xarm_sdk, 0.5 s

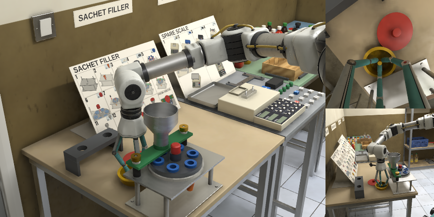R 543 -327 19, 0 0 -100, -100 -2 0, 10, tips 0 -11 199, 9 6 200, -10 6 199. Base. Camera 262 724 776, 16 -88 -44, -98 -17 -1
arm.set_servo_cartesian([543.3, -327.4, 18.6, -179.9, 0.2, -88.7])
arm.set_gripper_position(49)
arm.move_thumb(0.0, -11.4, 199.5)
arm.move_index(9.4, 5.6, 199.8)
arm.move_middle(-10.4, 5.8, 199.3)
base.move(0.0, 0.0, 0.0)

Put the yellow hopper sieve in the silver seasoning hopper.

arm.set_servo_cartesian([553.2, -321.8, 65.4, -179.9, 0.2, -88.7])
arm.set_gripper_position(0)
arm.move_thumb(0.0, -6.9, 197.8)
arm.move_index(3.0, 1.6, 197.3)
arm.move_middle(-4.3, 2.8, 197.2)
base.move(0.1, -0.1, 0.0)
